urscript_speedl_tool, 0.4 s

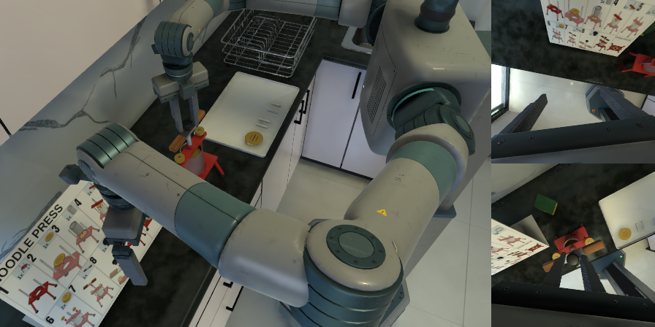R -157 742 753, -1 100 0, 85 0 53, 35. L -183 661 347, 0 100 0, 6 0 100, 128. Camera 1891, 0 77 64, 100 0 0

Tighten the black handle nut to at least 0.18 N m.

speedl(in_tool([-0.001, 0.000, 0.000, 0.01, -0.01, -2.08]), a=5) # right
rq_move(185) # right
speedl(in_tool([0.000, 0.000, 0.000, 0.00, 0.00, 0.00]), a=5) # left
rq_move(0) # left
